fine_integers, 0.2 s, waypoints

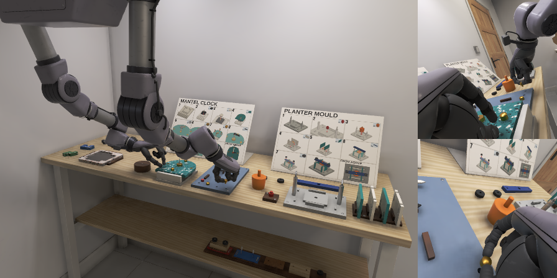R 386 -308 36, 12 9 -99, 62 -79 0, 3, tips 15 33 108, 22 57 109, 5 45 65, -12 43 57, -28 39 52. L 384 -26 66, 0 -65 -76, -43 69 -59, 0, tips 15 -39 124, 21 -56 125, 5 -44 74, -11 -40 66, -27 -38 59. Base. Camera -583 -649 511, 88 38 -28, 40 -92 2
38631,-30809,3619,-29139,-10092,-2211,283,1536,3279,10797,2175,5668,10914,500,4455,6450,-1173,4268,5690,-2754,3927,5197,38382,-2552,6566,6149,-27477,10150,0,1501,-3852,12440,2126,-5639,12515,500,-4372,7393,-1134,-4047,6588,-2714,-3807,5920,0,0,0

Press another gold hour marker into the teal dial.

39410,-28415,4538,-27439,-13690,-2076,0,1655,3708,10610,2178,5303,10740,500,4464,6452,-1154,4278,5692,-2713,3859,5252,38378,-2537,6581,6279,-27488,10138,0,1500,-4250,12440,2107,-5046,12527,500,-4376,7380,-1142,-4046,6597,-2720,-3805,5843,-27,-14,-6
